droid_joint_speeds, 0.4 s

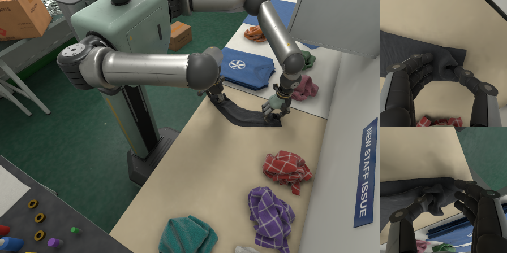R joints 95 -14 -115 100 -48 -7 50, 329 205 809, 2 28 -96, -89 44 11, 40, tips 0 -29 145, 23 28 147, 0 28 146, -23 27 147. L joints 95 22 -123 70 -63 15 -13, 629 211 808, 0 1 -100, 89 46 0, 40, tips 0 30 145, 23 -27 146, 0 -28 146, -23 -27 147. Torso joints 706. Base. Camera 608 -506 1592, -32 49 -81, 87 49 -4

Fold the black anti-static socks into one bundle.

[0.00, -0.01, 0.02, 0.01, -0.02, -0.01, 0.03, 0.61, 0.000, -0.012, 0.000, 0.000, 0.013, -0.001, 0.000, 0.011, 0.000, 0.000, 0.013, 0.000, 0.00, -0.01, 0.00, -0.03, 0.00, 0.02, -0.02, 0.61, 0.000, 0.011, -0.001, 0.000, -0.012, 0.000, 0.000, -0.010, 0.000, 0.000, -0.012, 0.001, 0.000, 0.000, 0.000, 0.000]
